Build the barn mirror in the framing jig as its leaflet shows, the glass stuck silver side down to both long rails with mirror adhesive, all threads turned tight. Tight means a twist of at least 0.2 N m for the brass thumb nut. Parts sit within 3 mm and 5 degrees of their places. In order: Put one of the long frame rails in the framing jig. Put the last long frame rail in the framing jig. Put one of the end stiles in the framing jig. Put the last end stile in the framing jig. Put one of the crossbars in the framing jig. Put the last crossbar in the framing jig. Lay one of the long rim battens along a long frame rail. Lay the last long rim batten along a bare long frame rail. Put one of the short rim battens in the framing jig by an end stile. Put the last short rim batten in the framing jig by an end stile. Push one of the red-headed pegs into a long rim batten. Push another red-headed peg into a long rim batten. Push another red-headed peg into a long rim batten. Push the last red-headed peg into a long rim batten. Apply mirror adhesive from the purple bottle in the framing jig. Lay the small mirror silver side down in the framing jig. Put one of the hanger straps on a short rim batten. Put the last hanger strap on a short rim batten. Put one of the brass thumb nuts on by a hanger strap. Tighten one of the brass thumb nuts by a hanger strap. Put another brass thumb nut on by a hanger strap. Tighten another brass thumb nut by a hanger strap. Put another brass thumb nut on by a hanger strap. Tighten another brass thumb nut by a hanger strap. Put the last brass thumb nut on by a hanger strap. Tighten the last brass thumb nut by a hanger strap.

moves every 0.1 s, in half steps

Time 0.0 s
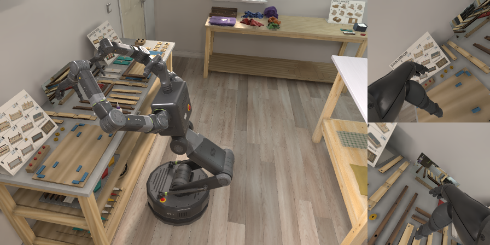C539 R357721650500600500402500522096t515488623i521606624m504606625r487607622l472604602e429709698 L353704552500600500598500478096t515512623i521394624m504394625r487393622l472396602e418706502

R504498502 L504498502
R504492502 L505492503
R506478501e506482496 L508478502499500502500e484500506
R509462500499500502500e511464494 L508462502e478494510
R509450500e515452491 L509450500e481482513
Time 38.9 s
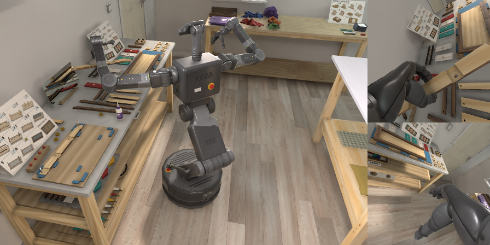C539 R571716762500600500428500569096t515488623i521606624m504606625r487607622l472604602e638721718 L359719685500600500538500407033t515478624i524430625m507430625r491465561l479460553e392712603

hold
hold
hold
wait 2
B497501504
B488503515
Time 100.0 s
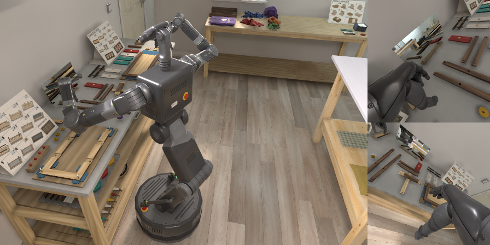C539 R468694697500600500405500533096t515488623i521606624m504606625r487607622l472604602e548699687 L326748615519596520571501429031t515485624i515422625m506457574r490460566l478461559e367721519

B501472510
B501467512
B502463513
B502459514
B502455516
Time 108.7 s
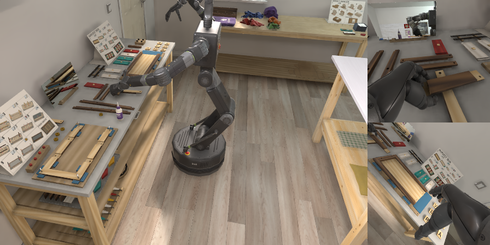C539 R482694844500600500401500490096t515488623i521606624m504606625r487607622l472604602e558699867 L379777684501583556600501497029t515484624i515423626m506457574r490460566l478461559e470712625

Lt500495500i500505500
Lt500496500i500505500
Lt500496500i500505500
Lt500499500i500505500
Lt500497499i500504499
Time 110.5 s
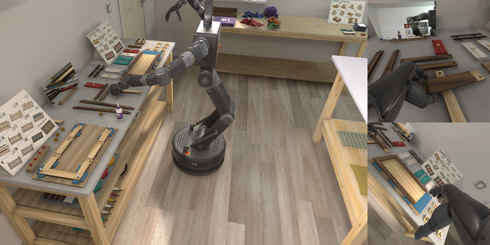C539 R482694844500600500401500490096t515488623i521606624m504606625r487607622l472604602e558699867 L379777685501583556600501497020t515478624i515430625m507456564r490459557l478458552e470712625

hold
Lm500499499r499499499
Lr499501501
hold
hold
Lr500501501
hold
Lr500501501
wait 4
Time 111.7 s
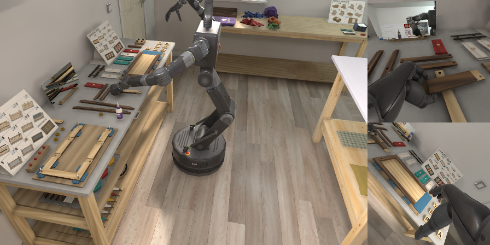C539 R482694844500600500401500490096t515488623i521606624m504606625r487607622l472604602e558699867 L379778685501583556600501497021t515478624i515430625m507455563r490460558l478458551e470713625

L500484504494500499500
L500466509483500499500
L501448516473502501500e479438502
L502438519467502500500
L502432525462500500500
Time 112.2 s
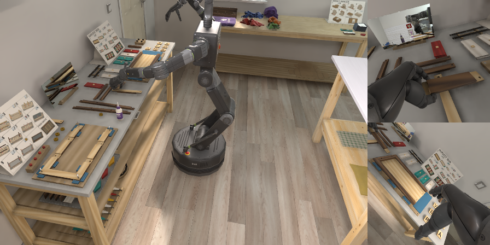C539 R482694844500600500400500490096t515488623i521606624m504606625r487607622l472604602e558699867 L379769687501591542600500496021t515478624i515430625m507455563r490460558l478458551e466702625

L501436531461500500500
L501438536460500501500
L502442538460500501500
L500444542462500502500
L502448547462500500500
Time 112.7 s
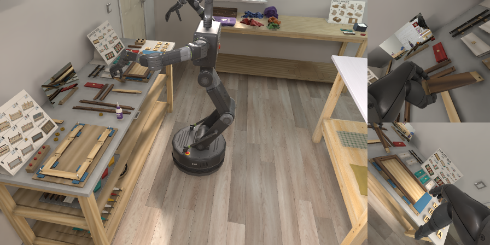C539 R482694844500600500401500490096t515488623i521606624m504606625r487607622l472604602e558699867 L379752696500600503600500497021t515478624i515430625m507455563r490460558l478458551e458692635

L503452550462500500500e460460572
L503456552461500500500e464460583
L502458554460500501500e466464592
L503462556462500502500e472472595
L504466559462500500500e477478602
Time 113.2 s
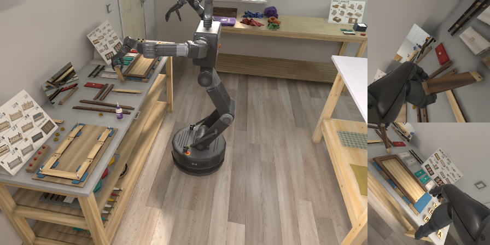C539 R482694845500600500400500490096t515488623i521606624m504606625r487607622l472604602e558699867 L379741710499595469600500498021t515478624i515430625m507455563r490460558l478458551e450682656

L505470562462500500500e485476610
L505474562462502500500e489488614
L504472559462502502500e498494616
L504474554463504503500
L505480546465510504500
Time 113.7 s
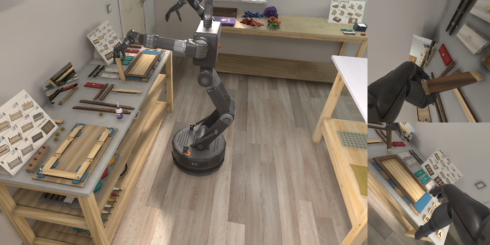C539 R482694845500600500400500490096t515488623i521606624m504606625r487607622l472604602e558699867 L380734725497579438600500495021t515478624i515430625m507455563r490460558l478458551e448679685

L505482527470518504500
L506486505474526504500
L506490492478530505500
L504492486480532504500
L501494474488534503500
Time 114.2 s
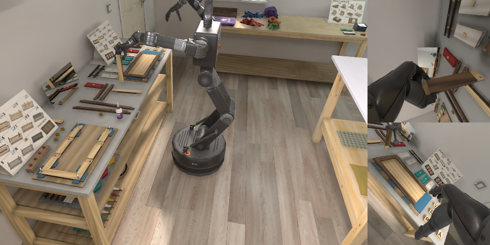C539 R482694844500600500401500490096t515488623i521606624m504606625r487607622l472604602e559699867 L380731725477563426596500471021t515478624i515430625m507455563r490460558l478458551e449677687

L496496461494538504500e499472425
L495498449497538503500
L496500447498538504500
L496500447498538504500
L494500447498538504500
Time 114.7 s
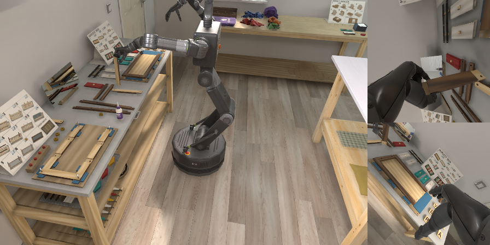C539 R482694844500600500401500490096t515488623i521606624m504606625r487607622l472604602e558699867 L377731713450559437579502439021t515478624i515430625m507455563r490460558l478458551e450671664

L494500447499538502500
L494498447498538504500e528494411
L494498447498538504500e531496418
L494500447498538504500e533508418
L494500447499538502500e537526416
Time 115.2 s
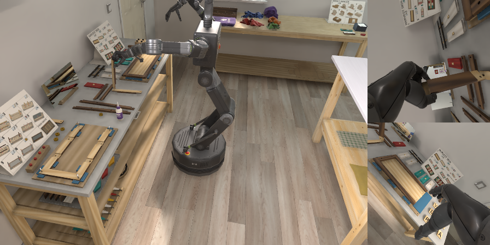C539 R482694845500600500401500490096t515488623i521606624m504606625r487607622l472604602e558700867 L375731702431557454557502418021t515478624i515430625m507455563r490460558l478458551e457671641

L493500444498538504500
L491500443498538504500
L490498445500538504500
L489498447500538504500
L490500445498538504500
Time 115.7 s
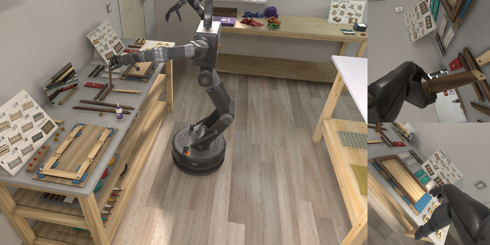C539 R482694844500600500401500490096t515488623i521606624m504606625r487607622l472604602e558700867 L372731689418553480525502403021t515478624i515430625m507455563r490460558l478458551e468675624

L489500447498538504500
L488498448498538504500
L489500447498538504500e508498493
L488498448498538504500e503514495
L491500456499532502500e500524496
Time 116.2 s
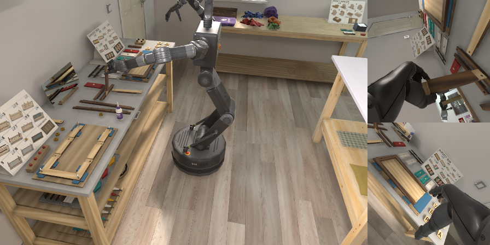C539 R482694844500600500401500490096t515488623i521606624m504606625r487607622l472604602e558700867 L368732675414550511487500401021t515478624i515430625m507455563r490460558l478458551e471675620

L496500470500522500500e496522498
L499500484500512500500e498514499
hold
hold
hold
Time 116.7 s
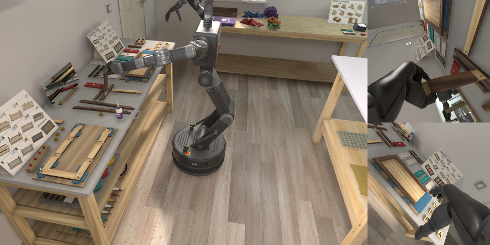C539 R482694844500600500400500490096t515488623i521606624m504606625r487607622l472604602e558700867 L367732672415550518480500402021t515478624i515430625m507455563r490460558l478458551e471678620

hold
hold
L504504500
L507512499
L508522497e503522493
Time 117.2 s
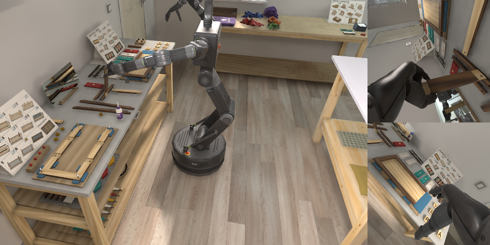C539 R482694844500600500401500490096t515488623i521606624m504606625r487607622l472604602e558700867 L368733672415550518480500402021t515478624i515430625m507455563r490460558l478458551e471679619

L510526498e509526489
L514522498
L517512497499500502500
L524506496
L529504494
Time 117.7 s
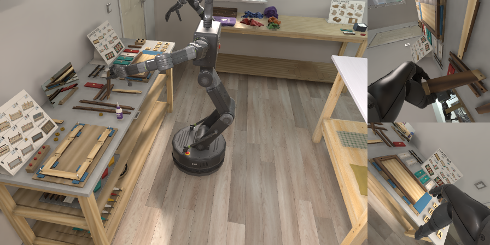C539 R482694844500600500400500490096t515488623i521606624m504606625r487607622l472604602e558700867 L372738671415550517480500402021t515478624i515430625m507455563r490460558l478458551e474683616

L534502494
L535502492
L537504491499500497500
L542508491500500496500
L546512490499500493500i501507499r500501501
